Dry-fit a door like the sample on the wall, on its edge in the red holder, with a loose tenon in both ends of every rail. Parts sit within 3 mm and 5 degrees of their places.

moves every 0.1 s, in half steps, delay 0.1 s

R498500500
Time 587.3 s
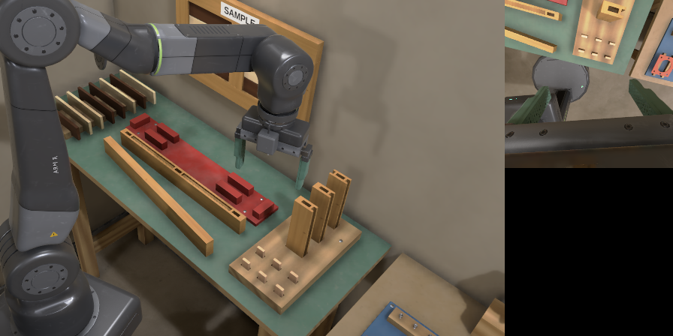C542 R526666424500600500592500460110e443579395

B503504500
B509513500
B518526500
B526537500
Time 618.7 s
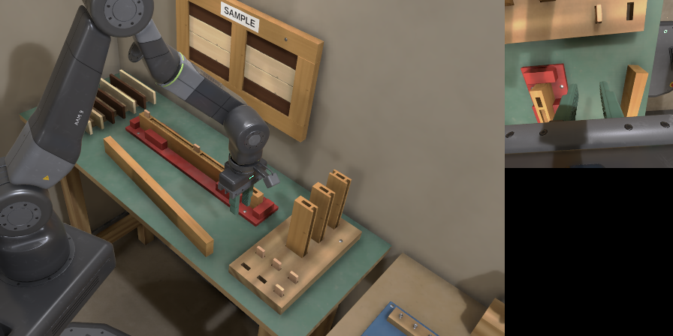C542 R519724452500600501433500426030e459595443

R547502402
R546502404
R546504404
R548508405
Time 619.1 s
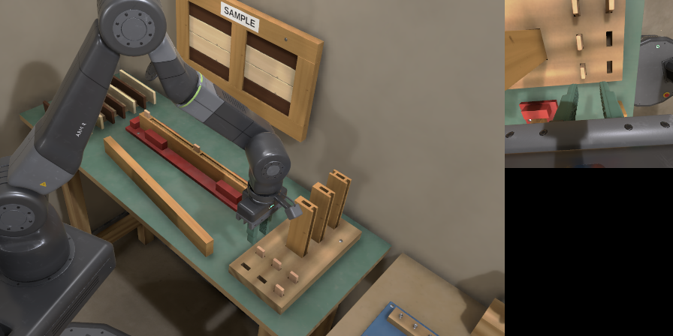C542 R529725431500600501433500426030e467597434

R548514407
R543520412
R531526434
R519528459
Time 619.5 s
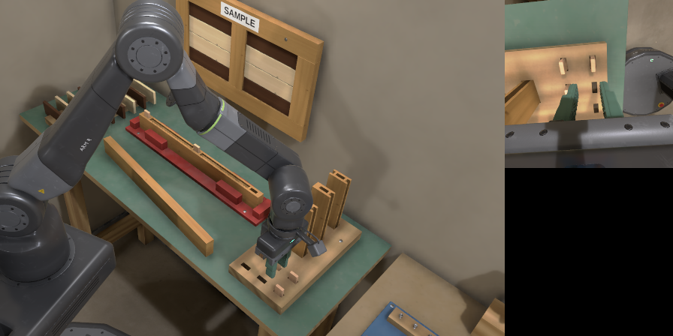C542 R538729413500600501433500426030e476603425

R507518483
R501506496
hold
hold
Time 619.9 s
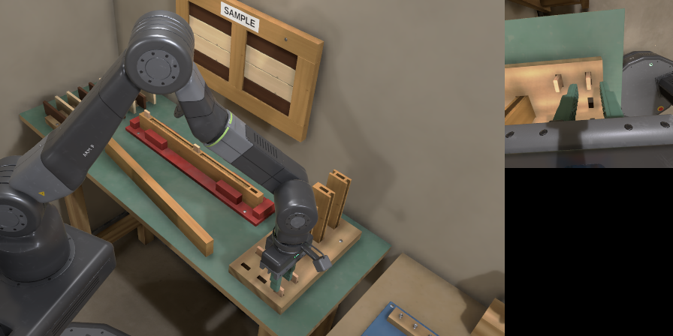C542 R539732411500600500433500426030e478605424

hold
hold
R498498502
hold
R498498502
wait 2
R498514502
R498530502
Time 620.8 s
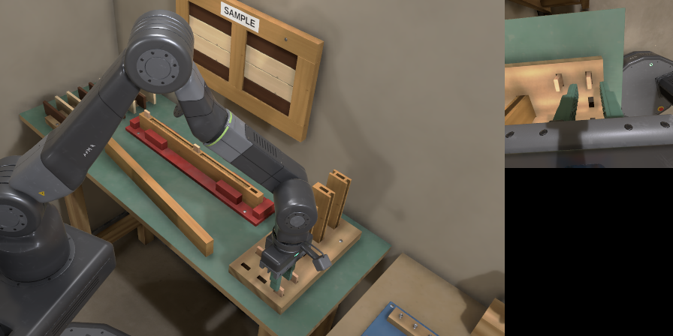C542 R539733411500600500433500426030e478605424

R498536500
R498528500500500500470
R498516500
hold
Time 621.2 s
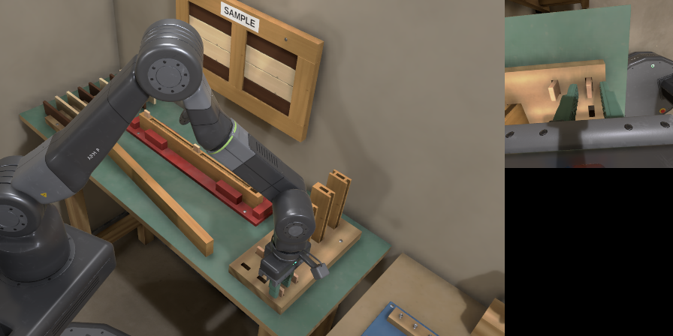C542 R539739411500600500433500426030e482609424

hold
R498500500
hold
hold
hold
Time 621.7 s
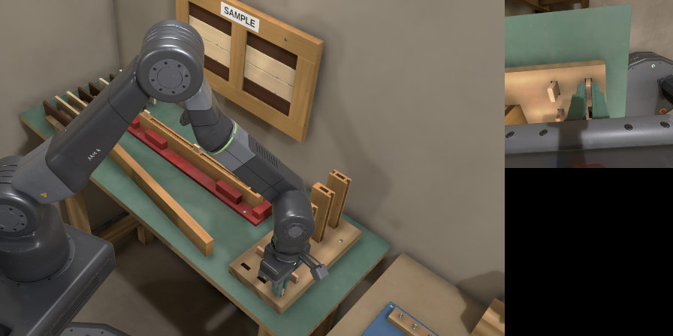C542 R539739411500600500433500426007e482609424

hold
R498484500
R498464502
R496440510
R494428523
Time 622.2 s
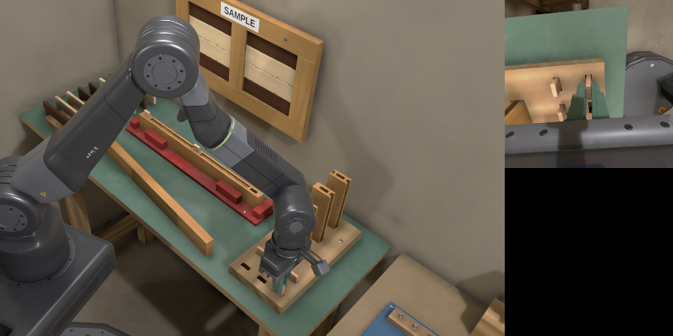C542 R539734411500600500433500426007e480607424

R488428551
R481438576
R478454596
R477470604
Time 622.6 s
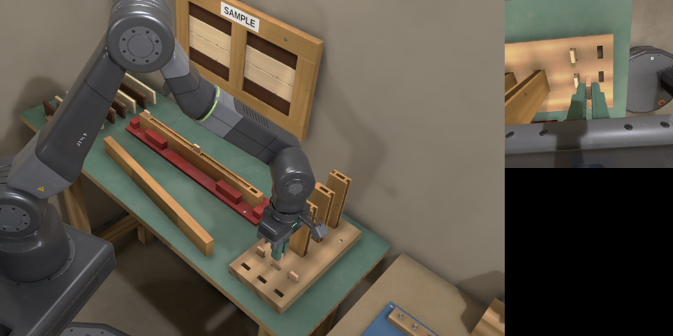C542 R536720426500600500433500426007e468598431

R476482606
R476486606
R476490608
R476492608
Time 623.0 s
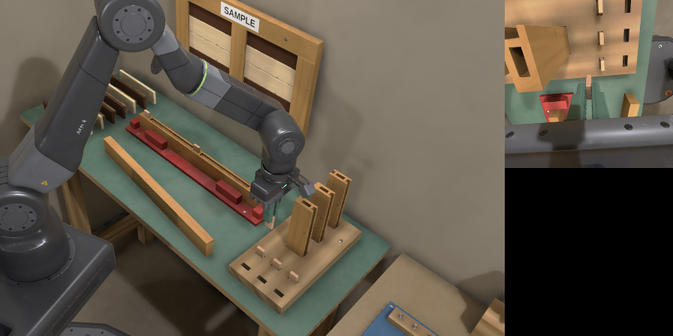C542 R531716449500600500433500426007e463596441

R474496607
R474500605
R477512604
R478524596
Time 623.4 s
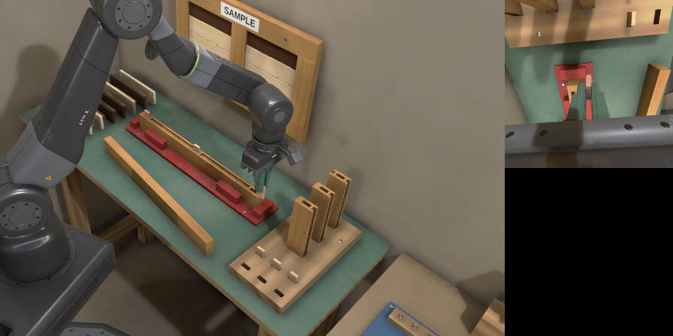C542 R527717469500600500433500426007e460597449

R483534568
R490536537
R496524513
hold
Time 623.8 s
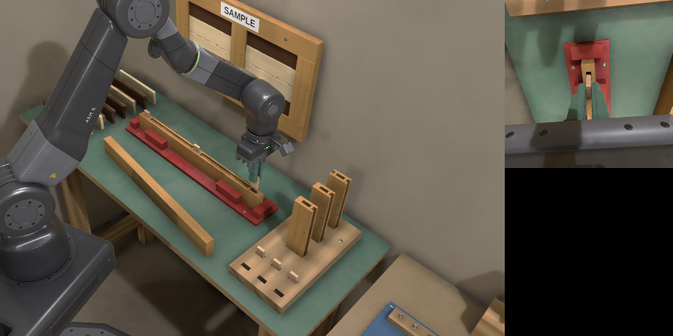C542 R525724482500600500433500426007e462601459

hold
R496498497
hold
R496504497
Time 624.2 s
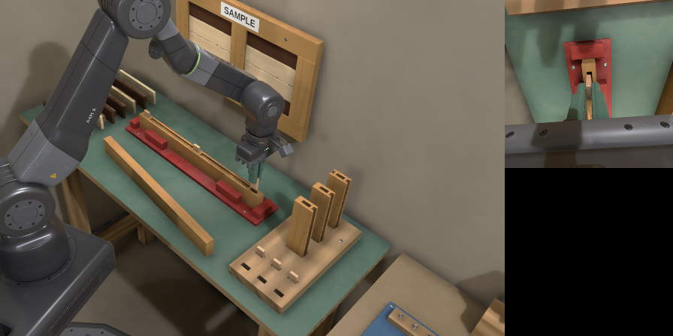C542 R525724482500600500433500426007e462601459

R497508495
R499512496
R498512498
R496518499
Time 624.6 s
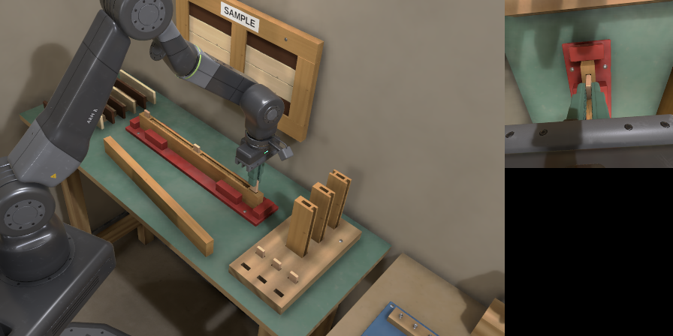C542 R525727482500600500433500426007e463603459

R496524499
R498522500
R498516498
hold
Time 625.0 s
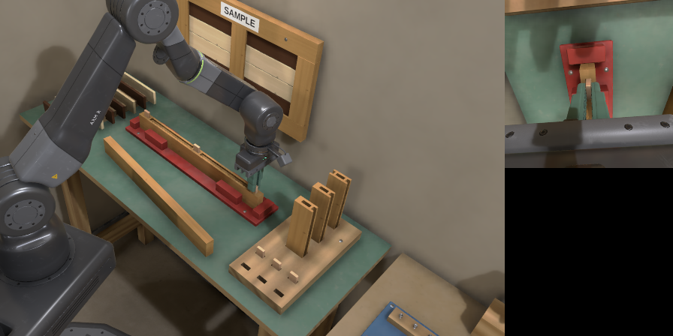C542 R525732482500600500433500426007e465605461

hold
R498502500500500500523
hold
hold
hold
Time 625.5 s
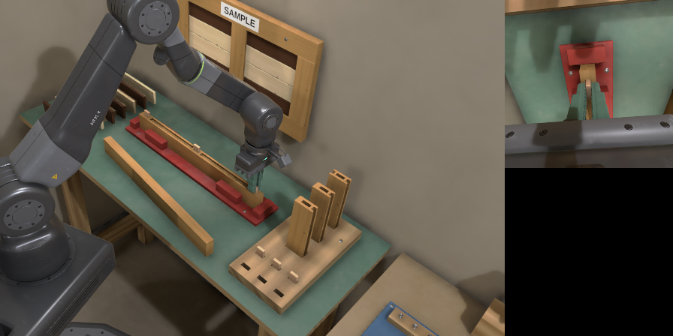C542 R524732482500600500433500426019e465605461

hold
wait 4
R496498497
hold
R496496497
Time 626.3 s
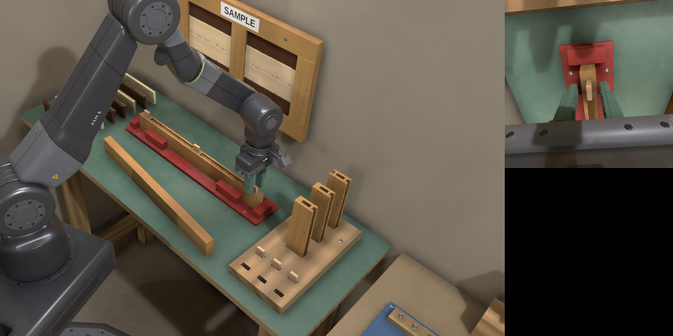C542 R524732482500600500433500426030e465605461

hold
hold
hold
R498474498500500500514
